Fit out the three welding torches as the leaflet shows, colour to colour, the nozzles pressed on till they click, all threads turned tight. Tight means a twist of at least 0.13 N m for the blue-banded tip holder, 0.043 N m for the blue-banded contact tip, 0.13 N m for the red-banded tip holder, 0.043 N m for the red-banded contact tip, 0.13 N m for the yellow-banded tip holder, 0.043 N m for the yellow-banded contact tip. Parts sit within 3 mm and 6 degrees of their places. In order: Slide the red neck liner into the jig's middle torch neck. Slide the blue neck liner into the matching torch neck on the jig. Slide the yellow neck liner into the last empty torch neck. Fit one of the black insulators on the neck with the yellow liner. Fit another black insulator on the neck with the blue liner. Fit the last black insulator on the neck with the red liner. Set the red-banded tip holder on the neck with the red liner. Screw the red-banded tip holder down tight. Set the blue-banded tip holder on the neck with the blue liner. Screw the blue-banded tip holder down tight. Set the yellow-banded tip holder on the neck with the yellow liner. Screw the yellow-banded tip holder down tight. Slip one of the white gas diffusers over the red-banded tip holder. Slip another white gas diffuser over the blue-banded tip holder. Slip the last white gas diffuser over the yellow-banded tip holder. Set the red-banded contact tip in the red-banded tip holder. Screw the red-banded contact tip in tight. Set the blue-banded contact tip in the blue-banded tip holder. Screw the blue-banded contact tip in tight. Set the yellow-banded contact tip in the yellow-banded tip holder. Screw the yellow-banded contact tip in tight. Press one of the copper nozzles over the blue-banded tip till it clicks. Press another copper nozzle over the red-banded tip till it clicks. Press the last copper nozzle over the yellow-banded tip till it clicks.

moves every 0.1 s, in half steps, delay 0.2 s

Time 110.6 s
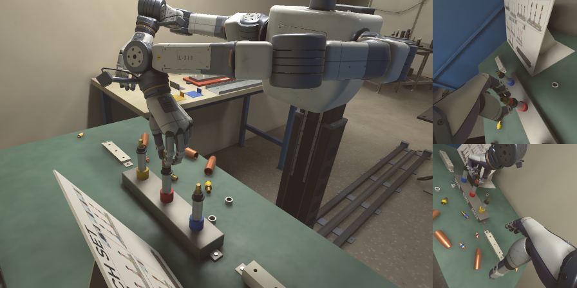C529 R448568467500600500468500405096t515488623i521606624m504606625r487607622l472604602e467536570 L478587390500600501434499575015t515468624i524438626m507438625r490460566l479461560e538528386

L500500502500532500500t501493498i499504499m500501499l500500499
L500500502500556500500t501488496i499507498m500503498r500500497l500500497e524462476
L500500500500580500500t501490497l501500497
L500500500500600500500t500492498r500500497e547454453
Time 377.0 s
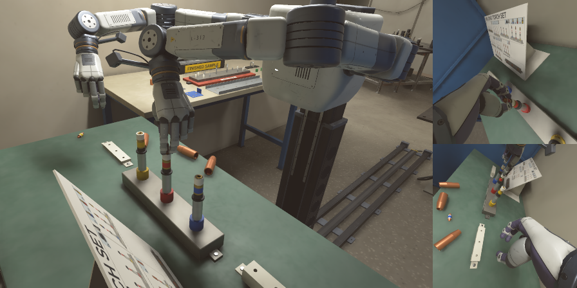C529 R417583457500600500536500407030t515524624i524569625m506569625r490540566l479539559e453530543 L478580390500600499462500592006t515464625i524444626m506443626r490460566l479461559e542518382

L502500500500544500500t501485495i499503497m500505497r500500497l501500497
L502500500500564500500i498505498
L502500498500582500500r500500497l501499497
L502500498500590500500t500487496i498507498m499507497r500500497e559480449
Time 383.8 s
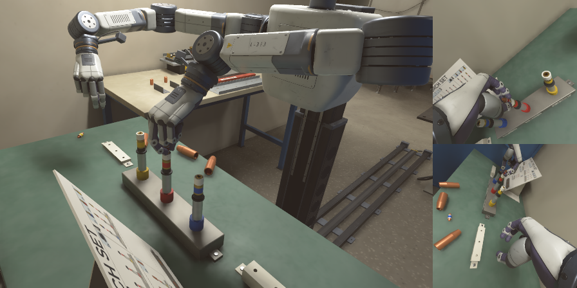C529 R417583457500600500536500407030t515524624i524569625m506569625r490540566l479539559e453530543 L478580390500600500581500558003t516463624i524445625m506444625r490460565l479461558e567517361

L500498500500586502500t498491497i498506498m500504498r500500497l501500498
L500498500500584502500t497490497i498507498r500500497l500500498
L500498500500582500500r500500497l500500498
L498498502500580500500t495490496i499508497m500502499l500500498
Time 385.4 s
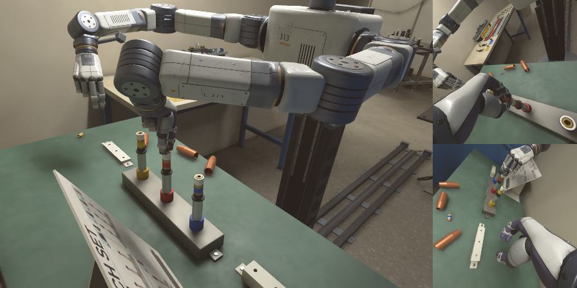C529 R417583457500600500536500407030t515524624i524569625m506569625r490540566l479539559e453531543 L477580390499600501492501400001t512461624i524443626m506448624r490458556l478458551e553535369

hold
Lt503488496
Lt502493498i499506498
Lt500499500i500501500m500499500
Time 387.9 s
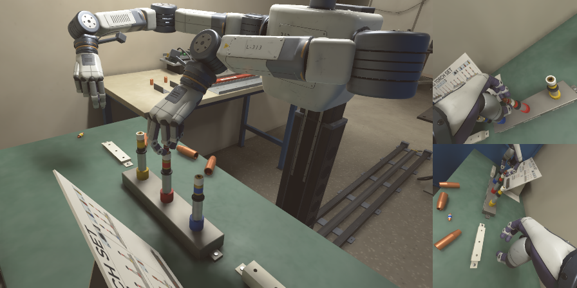C529 R417583457500600500536500407030t515524624i524569625m506569625r490540566l479539559e453530543 L478580390499600500566501575015t515468624i524438625m506438625r490460566l479461559e565522361

L500500500500500500500
L500500500
Lt500496500i500505500m500505500
hold
L500500498t500496500i500505500m500505500
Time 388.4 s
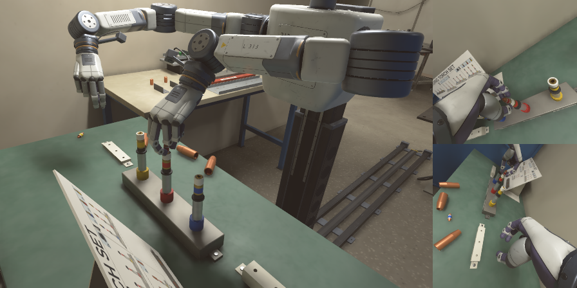C529 R417583457500600500536500407030t515524624i524569625m506569625r490540566l479539559e453530543 L478580391499600500565500576015t515468624i524438625m506438625r490460566l479461559e563522362

L500500498500502500500t500496500i500506500m500505500
L500500500500506500500t500496500i500501500m500499500
L500502500500516500500t500498499i499502499m500501499
L500502500500528500500t501493497i499503498m500503498r500499498l500499499
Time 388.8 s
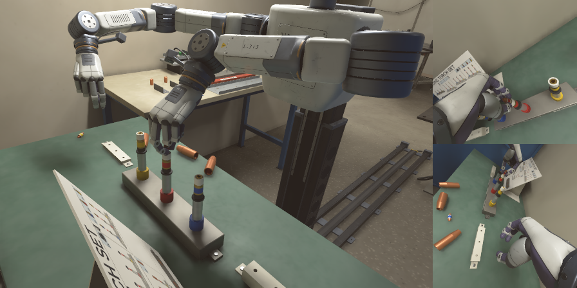C529 R417583457500600500536500407030t515524624i524569625m506569625r490540566l479539559e453530543 L478580390499600500565500576006t515464624i524444626m506444626r490460566l479461559e563522362

L502500500500546500500t501490496i499506497m500506497r500500497l501500497e534498481
L502500500500564500500t501489496i499506498l501499497
L502500498500580500500m500505498r500500497
L500500498502588500500r500500497l501499497
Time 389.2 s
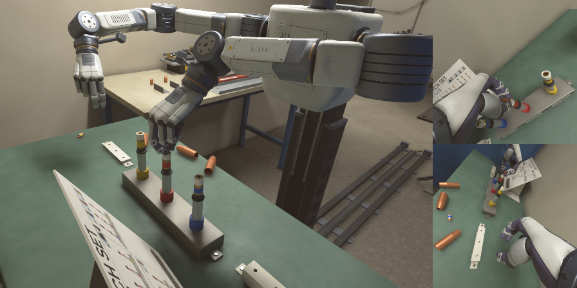C529 R417583457500600500536500407030t515524624i524569625m506569625r490540566l479539559e453530543 L478580390500600500582500557004t516463623i524444625m506444625r490460564l479461558e567522360

L500498500502590500500t498492498e542510481
L500498500500586502500t496491497i498507497r500500497l500500498
L500498500500584502500t495495499i498506498m500501500l500500498
L500498500500584500500t494495498m500499500r500499497l500500498
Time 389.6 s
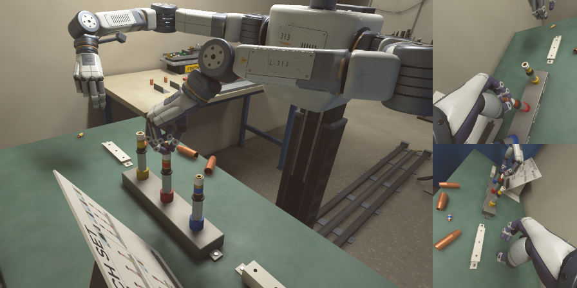C529 R417583457500600500536500407030t515524624i524569625m506569625r490540566l479539559e453530543 L478580390501600501600499501002t519462623i524443626m506446624r490460561l479460554e577524355

L498498500500588500500l500499498
L498500502500592500500i499508497m500498501r500499498
L500500502500594502500
L500500502500594502500t499493498i499508497m500499501r499499499l500499499e439526531
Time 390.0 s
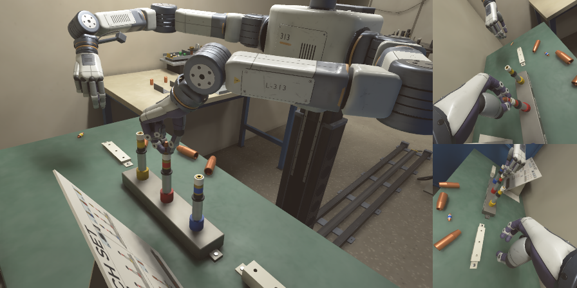C529 R417583457500600500536500407030t515524624i524569625m506569625r490540566l479539559e453530543 L478580390501600500583500444003t515462624i524442626m506447624r490459558l479460552e577531355

L500500502500594500500
L500500502500594500500t500492498i498508498r499499499
L500500502500584500500t501491497i498509497m501499500r500499499e423494554
L500500502498570500500t500490497i498510497
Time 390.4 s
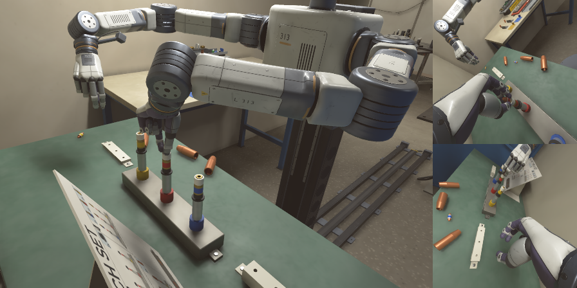C529 R417583457500600501536500407030t515524624i524569625m506569625r490540566l479539559e453530543 L478580389500600501532501405001t514462624i524443625m506448624r490458557l478458551e565537361

L502500502496544498500t499489496m501498501
L502500502498520498500i497510496
Lt498488496m500497502
hold
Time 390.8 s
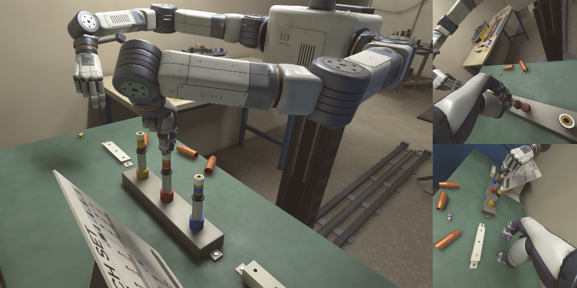C529 R417583457500600500536500407030t515524624i524569625m506569625r490540566l479539559e453531543 L478580390500600501491501400000t516462624i525444626m506449623r490458556l478458551e552536370

Ri500499501
Rt500498501i500502502m500498499
Rt500489502i498513503m499488491
Rt500476502i495526501m499476473
Rt500469499i495530498m500478460
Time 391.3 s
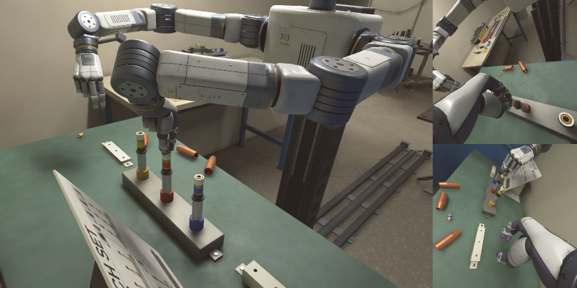C529 R417583457500600500536500407030t515524624i524570626m506569625r490540566l479539559e453531543 L478580389501600501491501400000t516462624i524444626m506449623r490458556l478458551e551536371

Rt500474497i494523496m501488465
Ri495512497m501496479 Li498511496m501496502
Rm501498491
Rm500500494
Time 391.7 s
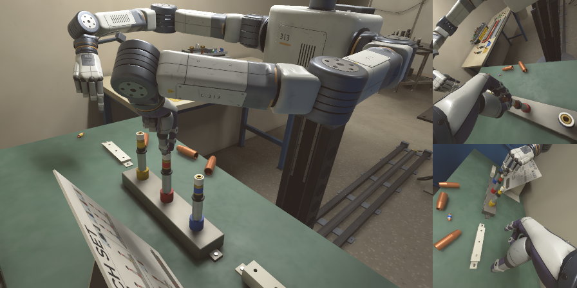C529 R417583457500600500536500407063t515494625i519601626m506544586r490540566l479539559e453531543 L478580389501600501491501400000t516462624i524444626m506449623r490458556l478458551e551536371

hold
hold
L502498502500500500500
hold
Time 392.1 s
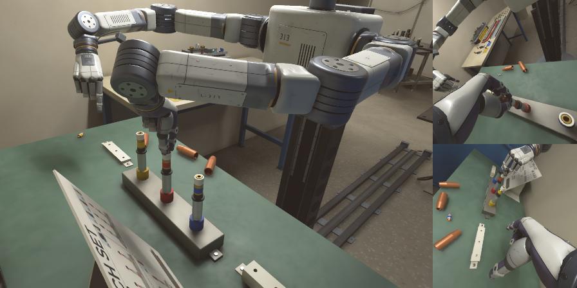C529 R417583457500600500536500407070t515488623i515604624m506543575r490540566l479539559e453531543 L478580389501600501491501400000t516462624i525444626m506449623r490458556l478458551e551536371

hold
L502500502
Rt500502501i500499501 Lt498489496
R504502502500502500500t500516501i500488501 Lt499495498i498505498m500498501
R510504502500504498500t500513501 Lt500501500i500499500m500499500
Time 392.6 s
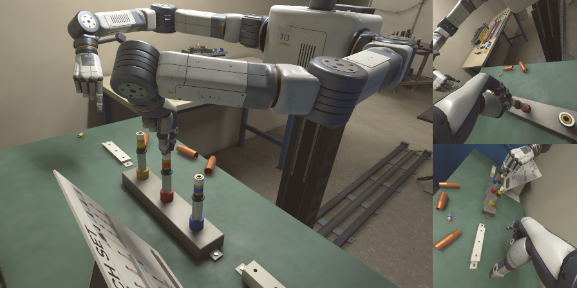C529 R417583457500600500536500407070t515488623i515604624m506543575r490540566l479539559e453531543 L478580389500600502491502400000t516461624i525444626m506449624r490458556l478458551e551536371

R520512504502510496500t501512500i500487500 Lt500502500i500498500m500497500
R530518503502516494500t501505499i500489500 Lt500504500i500496500m500495500
R538526503502522492500t500504498i500488500 Lt500509500i500491500m500486502r500501502l500501501
R546530503502528488500t500511500i500488500 Lt499510500i499491499m501483502r500501504l500501503
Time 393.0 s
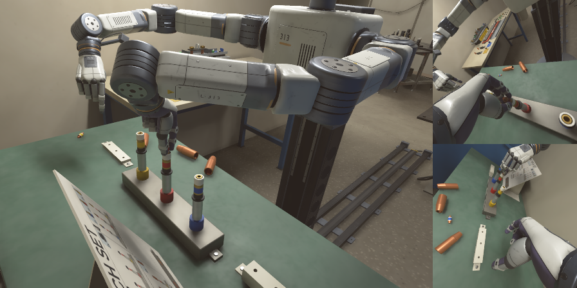C529 R420585457502600501532500405048t515503625i515589625m506543575r490540566l479539559e454531544 L477580390500600502490502400003t516464624i525442626m506449623r490458556l478458551e551536371

R550532505502530486500t500512500i500488500 L502496498t499506501i499495500m501487502r500503505l501503504
R550534505502530488500t500511500i500488500 L500490498496500500500t500501500m500496501r500501506l501501505
R550534505502528488500t500509500i500489500 L502478498496496500500t500499500i500501500m500501500
R550534505500530486500t500509500i500495500 L504464496498492500500r500499503l500500503
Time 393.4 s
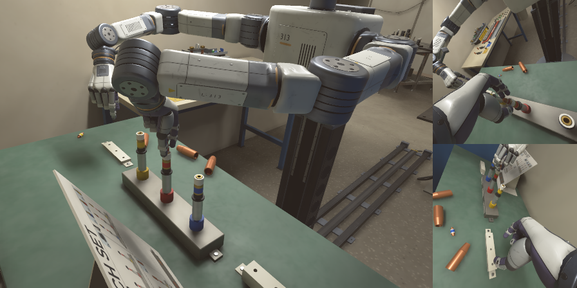C529 R430591458511599501513500401030t515514625i515574625m506543574r490540566l479539559e456532551 L478579390501600502491502400025t515473625i524434625m507432625r490460560l479461554e551536371

R550534505500530486500t500510500i500496500 L518454482500484500500r500500502
R550534505500530488500t500501499i500496499 L533454465500474500500m500501500r500500502l500500502
R552534505498528488500t500509498i501486497m500500498r500500498l500501499 L553466439500460500500e589486438
R552532505498530488500t500503499i500496499m500500499r501500500l501500500 L572478419500450500500r500500501e613494430
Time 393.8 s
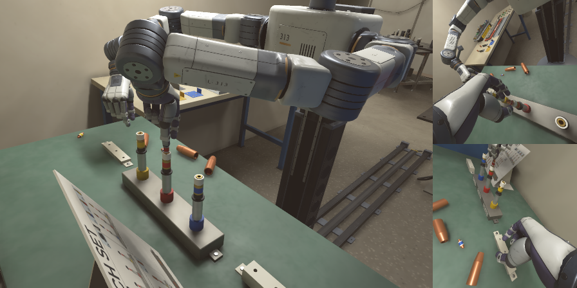C529 R440598459520598499492500400016t515524625i516567626m506543574r490540566l479539559e459534557 L480572388501600500498500400022t515472624i524435625m506434625r490460564l479461558e554533369

R552534505498530486500t501514497i501490497m500500498r500500498l500500499 L586490406500446500500e631502431
R552536505496530486500t500500501i499507502m500500501r500500501l500500501 L594496402502444500500e637506443
R550534505496528488500t500503500i500499500m500500501r499500500l500501500 L594498400502444500500e637502457
R550536509496530488500t499495502i499509502r500500501l500500501 L594502398500444500500e631502469
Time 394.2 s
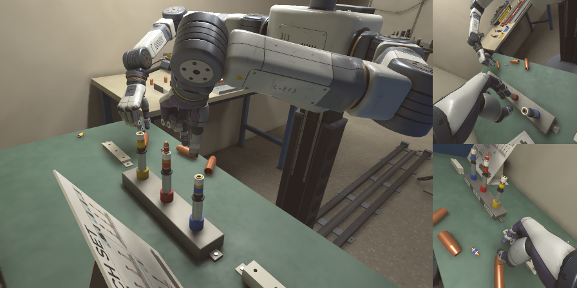C529 R451605459528596492471500404002t516532622i516557623m506543573r490540565l479539559e462535562 L495568371500600500533500405022t515472624i524435625m506435625r490460566l478461559e575532355

R546534507496528490500i499505501 L592498400500444500500e624500482
R542534505494526490500 L592500398500444500500e620498492
R534532503496520492500 L586500406500448500500
R522526502496512494500 L576500416500454500500
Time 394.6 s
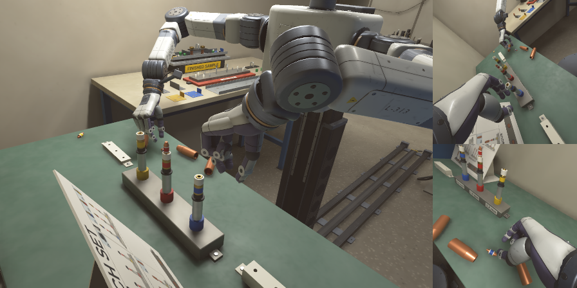C529 R461612460532593483453500412010t515529624i515564625m506544574r490540566l478539560e464536566 L514568351500600501567500426022t515472624i524435625m506435625r490460566l478461559e602532349

R512520502498506498500 L559500437500466500500
R504514502 L539500455500476500500
L522500476500486498500
hold
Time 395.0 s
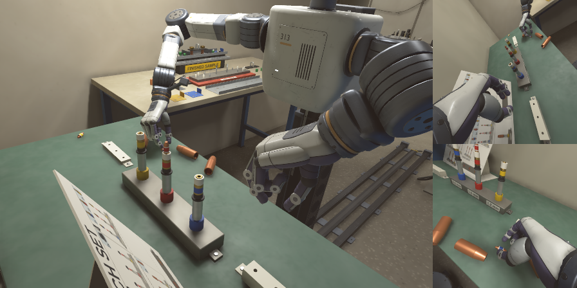C529 R465617461534592478446500416011t515528624i515565626m506544574r490540566l478539560e465538567 L528568335499600501586501448022t515472624i524435625m506435625r490460566l478461559e621532349

hold
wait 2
R500506498500502498500
R500512498
R500518500
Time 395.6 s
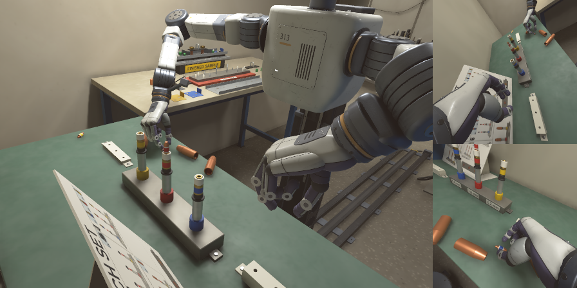C529 R465617461534592478446500416011t515528624i515565626m506544574r490540566l478539560e465538567 L530568333500600501588500452022t515472624i524435625m506435625r490460566l478461559e623532350

R500520502
R500520502
R500514500
hold
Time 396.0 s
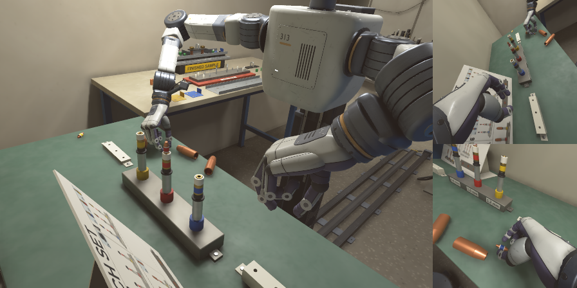C529 R465620461534591478445500416011t515528624i515565626m506544574r490540566l478539560e464540566 L530568333500600501588500452022t515472624i524435625m506435625r490460566l478461559e623532350

hold
hold
Rt500505500i501494500
hold
Rt500505500i501494500
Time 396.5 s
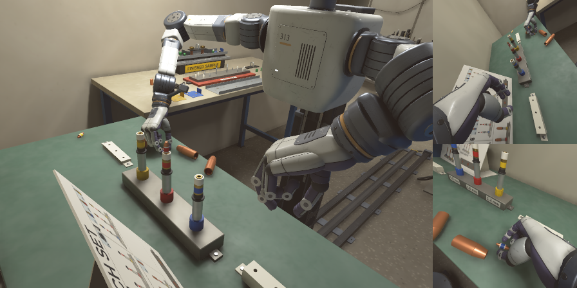C529 R465622461534591478445500416011t515528624i515565626m506544574r490540566l478539560e464540565 L530568333500600501588500452022t515472624i524435625m506435625r490460566l478461559e623532350

Rt500505500i501494500
Rt500504500i501494500
Rt499505500i500494500
Rt500504498i500495498
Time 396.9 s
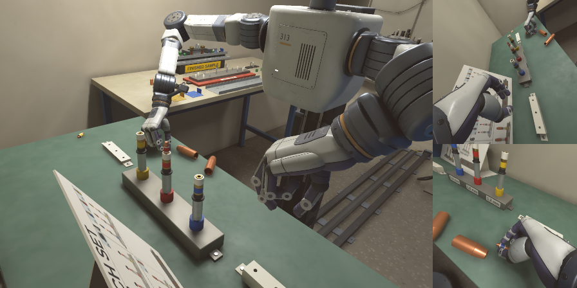C529 R465622461534591478445500416002t515534625i516558626m506543574r490540566l478539560e464540565 L530568333500600501588500452022t515472624i524435625m506435625r490460566l478461559e623532350

Rt500508497i501492496m500500498r500500498l501500498
Rt501512496i502488495m500500497r500500497
Rt501508497i501493497m500500497l501501497
Rt501505499i501496499m500500497r500500497l501500497
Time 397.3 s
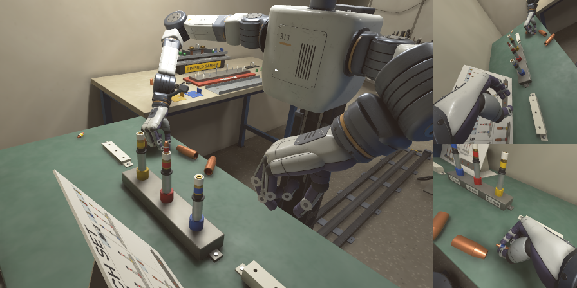C529 R465622461534591478445500416000t515534624i516556626m506543574r490540565l478539559e464540565 L530568333500600501588500452022t515472624i524435625m506435625r490460566l478461559e623532350

Rm500500497r500500497
Rm500500497l500500498
Rm500500497r500501498
hold
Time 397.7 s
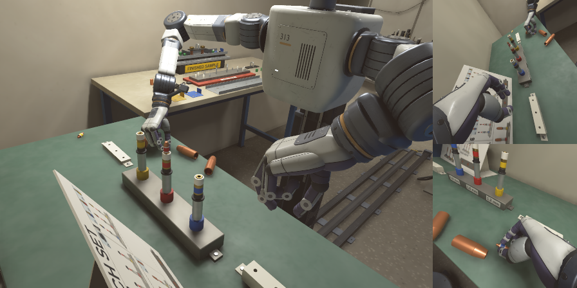C529 R465622461534591478445500416001t515534624i516556626m506544569r490540561l479539555e464540565 L530568333500600501588500452022t515472624i524435625m506435625r490460566l478461559e623532350

R500498498
R500492496
R506480484504496506500e492494488
R513466466508490514500e481492470
R525454437514482524500t500506498i500495498l500501499e465494441
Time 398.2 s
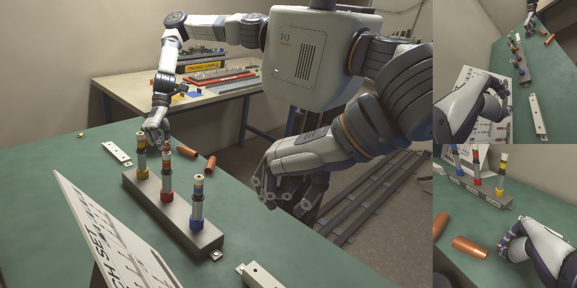C529 R465621460534591478445500416001t515534625i517556626m506544567r490541560l479540555e464540565 L530568333500600501588500452022t515472624i524435625m506435625r490460566l478461559e623532350

R536446413519476536500t500505498r500501499e450492407
R544440393521470544500
R548440383519468550500
R550442383517468552500t501505499
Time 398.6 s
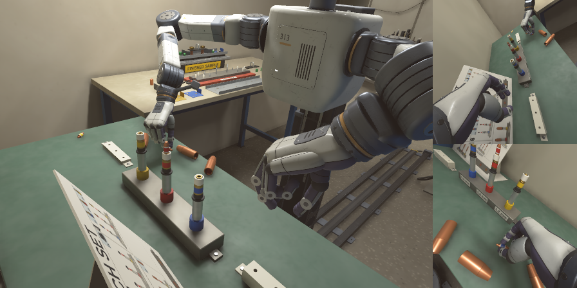C529 R470612447517598492457500410000t515534624i516556625m506544567r490541559l478541554e458539554 L530568333500600501588500452022t515472624i524435625m506435625r490460566l478461559e623532350

R552442385515468554500i501496499e480464314
R554442383513466556500e502452310
R554444383509466556500e522446320
R554446385505466556500t501506498i501495498e537452339
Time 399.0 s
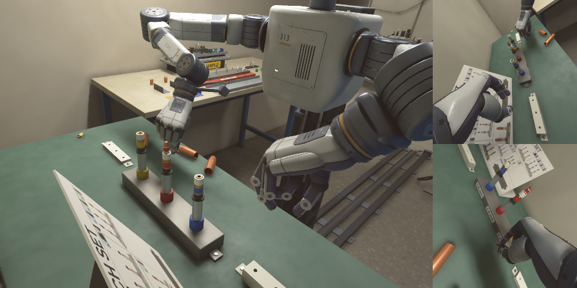C529 R479600424482598504479500402001t515534624i516556626m506544567r490542559l479541554e449534520 L530568333501600501588500452022t515472624i524435625m506435625r490460566l478461559e623532350

R552446389501468556500t501507498i501493498m500500499e551456355
R552446389497466556500t501508498i501492497m500501498r499501499l500500499e561458369
R550446389495466556500t501509498i501491497r499501498l500501498e568458385
R548452393491466554500t501510497i501490496m500501498e572462401
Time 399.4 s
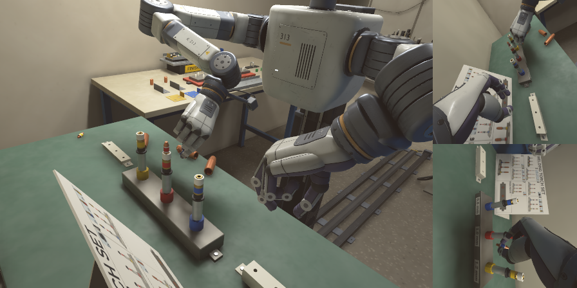C529 R488588400445583498503500400000t515535624i517556626m506544566r490542559l479541554e456524486 L530568333501600501588500452022t515472624i524435625m506435625r490460566l478461559e623532350

R546458397489468552500t501511496i501490496m500500498r500501498
R538470411487470546500m500500498l500500499
R529486431487476538500
R517500456491482526500t502511497e519524474
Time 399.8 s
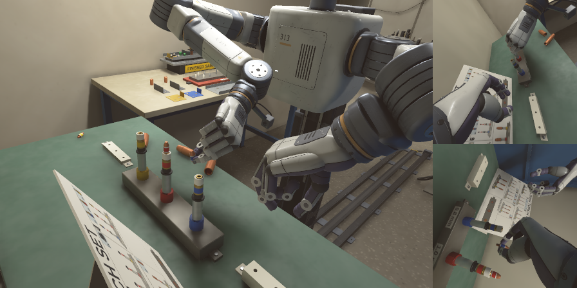C529 R497577378420557479525500403000t515535624i516555625m506545564r490543557l478542552e470516465 L530568333500600501588500452022t515472624i524435625m506435625r490460566l478461559e623533350

R510510478494490514500e504534488
R502510492496494506500e496526498
Rt501507498i501493498e494516502
R500502500t501504499i501496499m500500501r500499500l501500501
